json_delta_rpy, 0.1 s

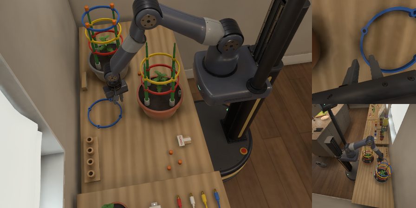R 558 -11 58, 0 1 -100, 96 30 0, 26. Base. Camera 493 815 1213, -9 -55 -83, -99 17 -1

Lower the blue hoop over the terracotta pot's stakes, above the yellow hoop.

{}
